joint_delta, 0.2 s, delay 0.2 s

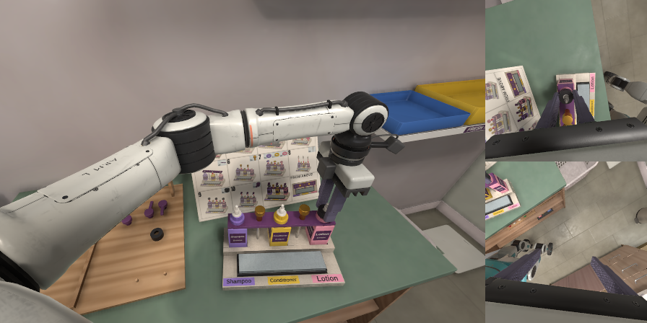R joints 16 117 12 110 -54 105 -156, 297 -412 387, 0 0 -100, 0 -100 0, 128. L joints 86 4 -82 62 83 -94 1, 539 -2 153, 0 0 -100, -83 -56 0, 33. Torso joints 386. Base. Head 26 38. Camera 148 38 568, 71 34 -62, 44 -90 0

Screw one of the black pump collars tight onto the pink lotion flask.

L502500501500501498483515 B500500500
